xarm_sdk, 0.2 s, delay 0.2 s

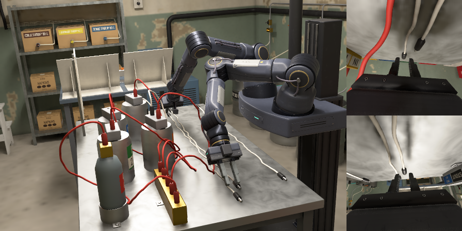R 429 -458 846, 0 -71 -71, 100 -1 0, 25. L 427 392 846, -1 70 -71, -100 -2 0, 25. Base. Camera 851 1438 1447, -21 -93 -31, -97 25 -7
right.set_servo_cartesian([428.6, -458.2, 845.6, 180.0, 45.0, 89.7])
right.set_gripper_position(196)
left.set_servo_cartesian([427.3, 391.9, 845.5, -179.8, 44.8, -88.9])
left.set_gripper_position(196)
base.move(0.0, 0.0, 0.0)

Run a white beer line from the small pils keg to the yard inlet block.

right.set_servo_cartesian([428.6, -484.1, 825.2, 179.9, 45.0, 89.7])
left.set_servo_cartesian([426.8, 417.5, 825.4, -179.9, 44.8, -89.5])
base.move(-0.1, 0.0, 0.0)
